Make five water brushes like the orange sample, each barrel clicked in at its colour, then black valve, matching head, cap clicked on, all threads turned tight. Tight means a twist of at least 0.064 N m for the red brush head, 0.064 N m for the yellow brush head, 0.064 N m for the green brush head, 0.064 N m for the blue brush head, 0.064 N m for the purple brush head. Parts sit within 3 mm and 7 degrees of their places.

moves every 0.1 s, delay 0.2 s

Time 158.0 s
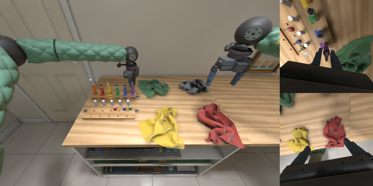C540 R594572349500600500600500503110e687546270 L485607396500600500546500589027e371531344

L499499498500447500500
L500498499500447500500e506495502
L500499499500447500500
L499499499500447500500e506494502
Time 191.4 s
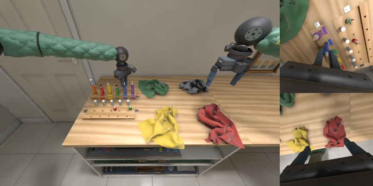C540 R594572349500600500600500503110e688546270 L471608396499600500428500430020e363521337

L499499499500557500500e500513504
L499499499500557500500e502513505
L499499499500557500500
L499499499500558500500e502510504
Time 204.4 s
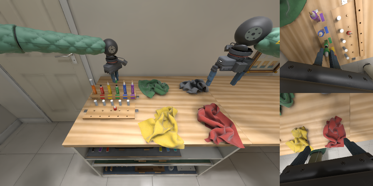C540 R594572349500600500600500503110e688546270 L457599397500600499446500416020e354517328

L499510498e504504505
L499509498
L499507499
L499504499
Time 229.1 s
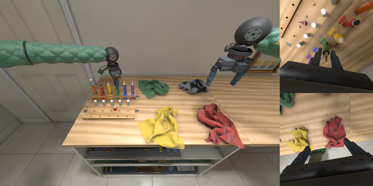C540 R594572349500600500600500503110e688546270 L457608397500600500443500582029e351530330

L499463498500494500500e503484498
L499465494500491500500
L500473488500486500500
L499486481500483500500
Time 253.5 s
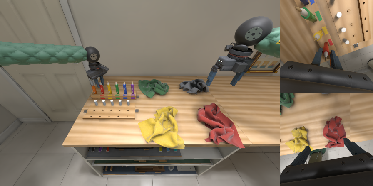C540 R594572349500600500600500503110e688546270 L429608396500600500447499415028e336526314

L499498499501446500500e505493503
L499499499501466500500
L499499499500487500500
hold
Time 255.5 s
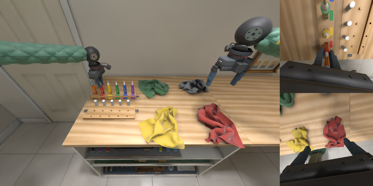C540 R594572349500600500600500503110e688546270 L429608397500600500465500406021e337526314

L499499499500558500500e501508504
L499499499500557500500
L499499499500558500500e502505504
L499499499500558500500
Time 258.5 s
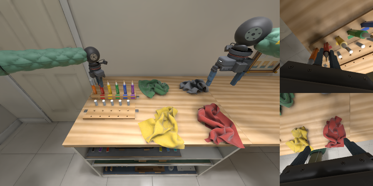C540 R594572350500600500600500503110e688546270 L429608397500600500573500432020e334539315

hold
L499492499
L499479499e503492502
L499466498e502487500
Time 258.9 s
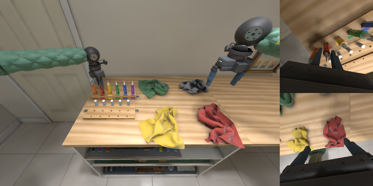C540 R594572349500600500600500503110e688546270 L429608397500600500573500432029e334539314

L499458496500499500500e502485499
L496466489500498500500e498490495
L493487480500497500500e493497490
L490510472500496500500e488506486
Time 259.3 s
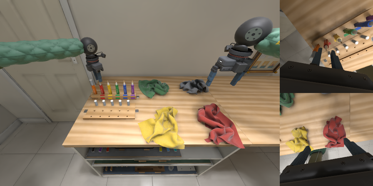C540 R594572349500600500600500503110e688546270 L429594396500600500574500433029e334534313

L488529466500496500500e484516483
L488540466500496499500e486518484
L489545468500496499500
L492541474500496500500
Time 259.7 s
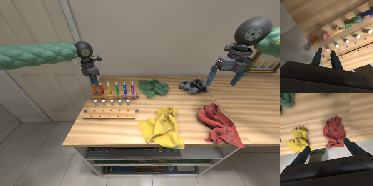C540 R594572350500600500600500503110e688546270 L425600384500600500578500437029e328535306

L495534482499496500500
L498522491
L499510497500499500500
hold
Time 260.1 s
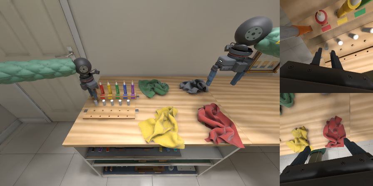C540 R594572350500600500600500503110e688546271 L423617375500600500581500441029e323542300

hold
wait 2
L499506498
L499513498
L499515498
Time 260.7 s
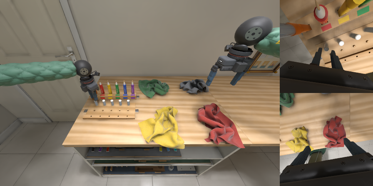C540 R594572350500600500600500503110e688546270 L423618375500600500581500442029e322543300

L500513498e502503505
Re499502505 L500511499
L500510499
L499507499
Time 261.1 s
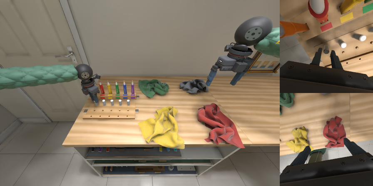C540 R594572350500600500600500503110e688546270 L423624374500600500581500442029e323546300

hold
hold
L500499499500500500471
hold
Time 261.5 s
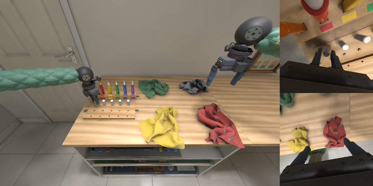C540 R594572350500600500600500503110e688547271 L422627374500600500581500442029e323547301

hold
L499499499
hold
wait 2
L500486501
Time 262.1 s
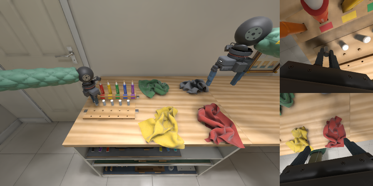C540 R594572350500600500600500503110e688547271 L423627374500600500581500442017e323547301

L501471504
L503457510e506483507
L505450516e510480512
L507446521e514477516
L507447523e515479517
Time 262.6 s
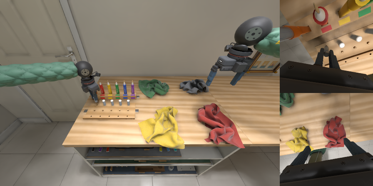C540 R594572350500600500600500503110e688547271 L423617376500600500581500442017e323543301

L507448525e516480518
L507451525e517483519
L507459525e519483520
L506473523
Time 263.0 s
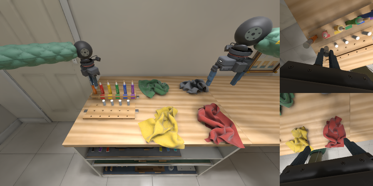C540 R594572350500600500600500503110e688547271 L426596386500600500581500442017e328534306

L504494515
L502509508
L500511502
L499505500
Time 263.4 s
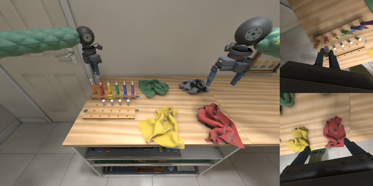C540 R594572350500600500600500503110e688547270 L429584396500600499581500442017e334529312

hold
hold
hold
hold
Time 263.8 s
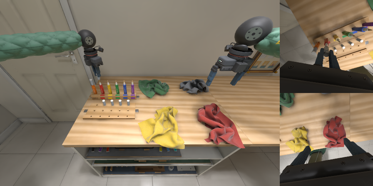C540 R594572349500600500600500503110e688547270 L429588397500600500581500442017e334530313

L499508499
L498516498
L498520498
L499518499
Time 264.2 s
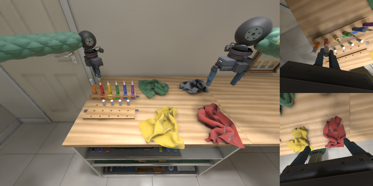C540 R594572350500600500600500503110e688547270 L429590397500600500581500442017e334531313

L500516499e503507506
L500513499e503504505
L499511499e503505505
L499511499e503506505
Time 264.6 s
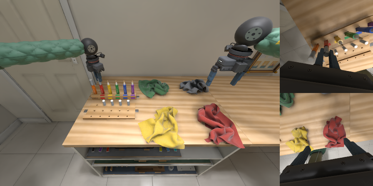C540 R594572349500600500600500503110e688547270 L429598397500600500581500442017e334534313

L499510499
hold
hold
L498503499
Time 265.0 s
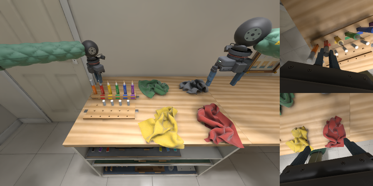C540 R594573350500600500600500503110e688547271 L429599397500600500581500442017e334535315

L498498499
L498496499
hold
hold
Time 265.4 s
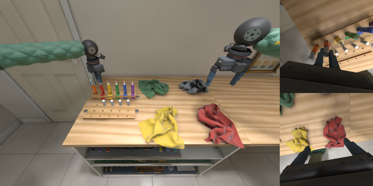C540 R594573350500600500600500503110e688547271 L429599397500600499581499442017e334535314

hold
L500498499
L500499499501500500511
hold
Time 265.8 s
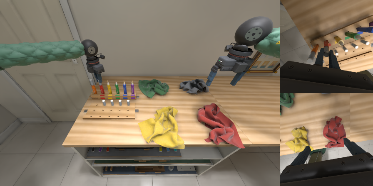C540 R594572349500600500600500503110e688547270 L429599396500600500581500442017e334535313

hold
L499500499
L499498499
L499489499
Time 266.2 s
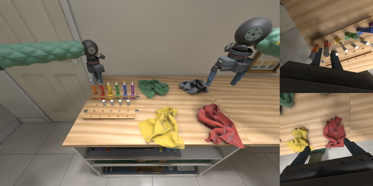C540 R594572349500600500600500503110e688547270 L429599397500600500581500442028e334535314

L499479499500499500500
L499478498500493500500
L500483496500487500500e504491502
L501489492500484500500
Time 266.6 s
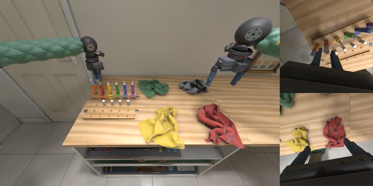C540 R594572349500600500600500503110e688547270 L429594396500600500582500443028e334534313

L502493489500482500500
L503498487500481500500
L504502485500482500500
L504507482500481500500e500500500
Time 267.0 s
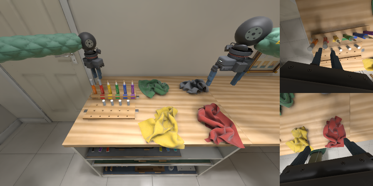C540 R594572350500600500600500503110e688547270 L430590393500600500594500465028e333530312

L505510481500481500500
L505513480500481499500
L505516480500481499500
L504520481499481500500
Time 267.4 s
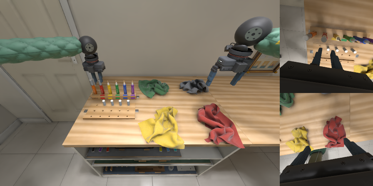C540 R594572350500600500600500503110e688547270 L433594387500600501600500491028e332530310

L505522482499482500500e501506503
L505525484500482500500e501505503
L504525485500482500500
L503528488500481500500
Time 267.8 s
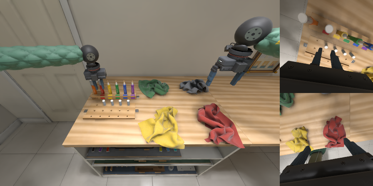C540 R594572350500600500600500503110e688547270 L435602379500600500598500518028e331533309

L501527491500482500500
L500524494500486500500
L500517497500492500500
L500509499500496500500
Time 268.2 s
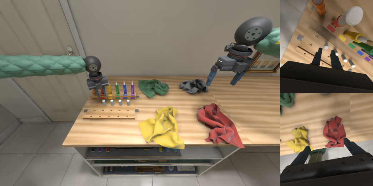C540 R594572350500600500600500503110e688547271 L436614375500600500590500544028e330537310

L500503499
L499500499
L499499499
hold
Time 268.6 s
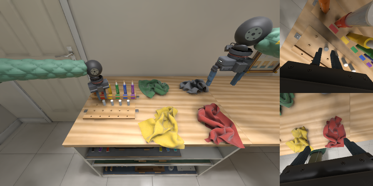C540 R594572350500600500600500503110e688547270 L436618375500600500588501548028e330539310

hold
L499506499
L499513498e503505505
L500515498500500499500e503506505
L500512498e502506504
L499512498e503507505
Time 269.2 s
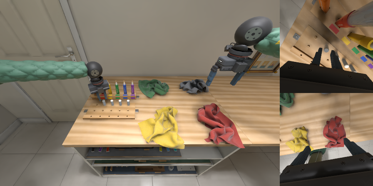C540 R594572350500600500600500503110e688547271 L436621375500600500588500548028e330540311

L499510499
L499506499
L499502499
hold
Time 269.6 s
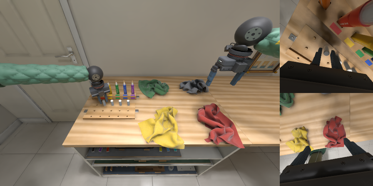C540 R594572350500600500600500503110e688547270 L437627374500600500588500548028e331542311

L499498499501500500472
hold
hold
hold
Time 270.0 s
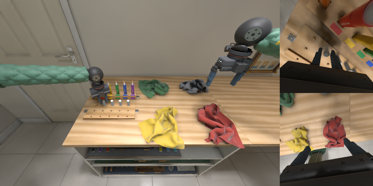C540 R594573350500600500600500503110e688547270 L436627374500600500588500548028e331542311

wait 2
L500487500
L500474501
L501460505e504485502
L502451510e507480504
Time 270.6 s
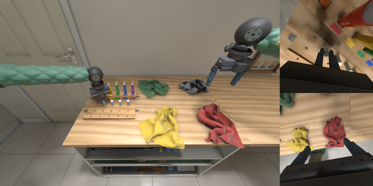C540 R594573350500600500600500503110e688547270 L437626374500600500588500548018e330542311

L505448516e510479508
L506451520e514481512
L507451525e517480515
L507454527e519482517
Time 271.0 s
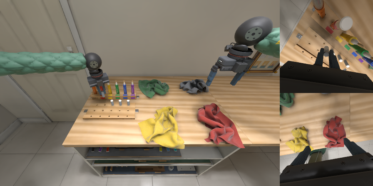C540 R594572350500600500600500503110e688547271 L438607379500600500588499548018e332534311

L508461528e521485519
L508470528e521489519
L505488520
L503502512
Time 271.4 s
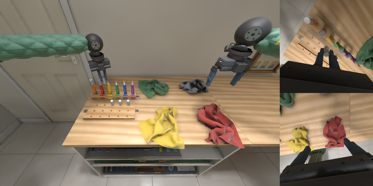C540 R594573350500600500600500503110e688547270 L441589390500600500588500548018e338526316

L501506505
L500503501
hold
hold
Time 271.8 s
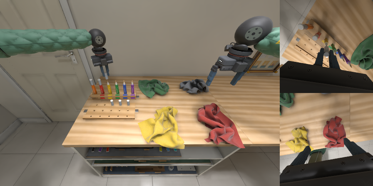C540 R594572349500600500600500503110e688547270 L443587396500600500588500548018e342525320

hold
hold
L499508499
L499517498
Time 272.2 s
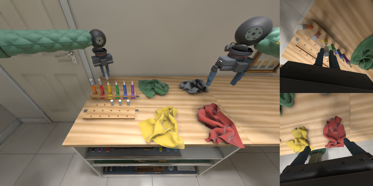C540 R594572349500600500600500503110e688547270 L443587397500600500588500548018e342525320

L499520498
L499519499
L499516499e504506506
L499513499500500500500
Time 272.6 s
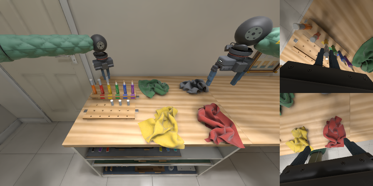C540 R594572349500600500600500503110e688547270 L443594396500600500588500548018e342528321

L499511499
L499510499
L499510499
hold
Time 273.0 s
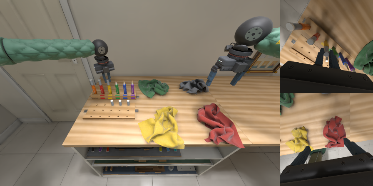C540 R594572349500600500600500503110e688547271 L443599397500600500588500548018e342530322

hold
L498503499
L498497499
L499496499
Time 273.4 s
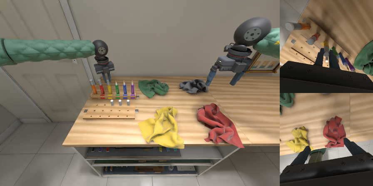C540 R594573350500600500600500503110e687547272 L443599397500600500588500548018e342530322

hold
hold
hold
hold
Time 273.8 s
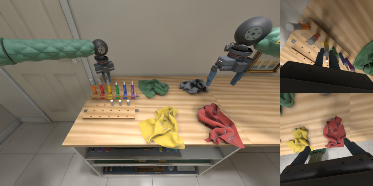C540 R594572349500600500600500503110e688547270 L443599396500600500588500548018e342530321

L499498499
L499499499500500500511
hold
hold
hold
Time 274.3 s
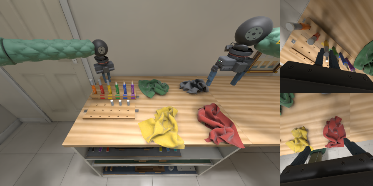C540 R594572349500600500600500503110e688547270 L443599396500600500588500548019e342530321

L499498499
L499489499
L499478498e503492501
L501476492e503490500
L504482484e500493498
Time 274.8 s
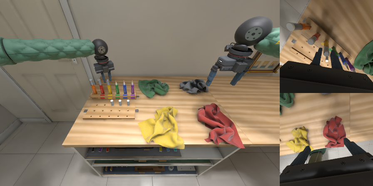C540 R594572349500600500600500503110e688547270 L443597396500600500588500548029e342530321

L508499473e498500498
L509515466e497507499
L510529464e496512500
L509536467e499514503
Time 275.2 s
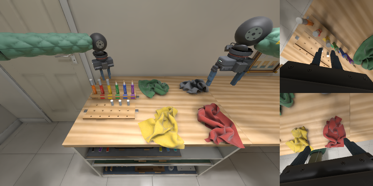C540 R594572349500600500600500503110e688547270 L445591391500600500588500548029e341526319

L507541474
L505542481
L503537488
L501525495
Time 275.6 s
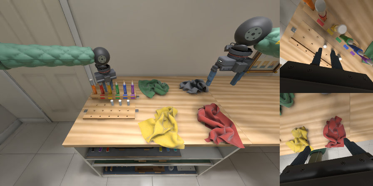C540 R594572350500600500600500503110e688547271 L449606378500600500588500548029e339531319

L500514498
Le503502504
hold
L499499499
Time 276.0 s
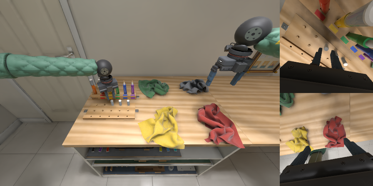C540 R594572350500600500600500503110e688547270 L450618375500600500588500548029e339537320

hold
hold
L499506498
L499513498
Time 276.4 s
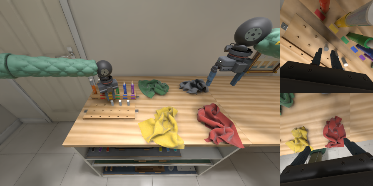C540 R594573350500600500600500503110e688547271 L450619375500600500588500548029e339537320

L499515498
L500512499
L500511499
L499510499e503504504
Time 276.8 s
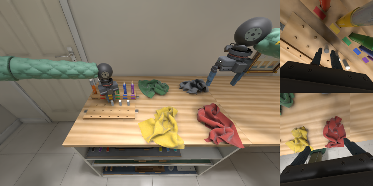C540 R594573350500600500600500503110e688547270 L450623374500600500588500548029e339540321

L499506499
hold
hold
L499499498500500500472
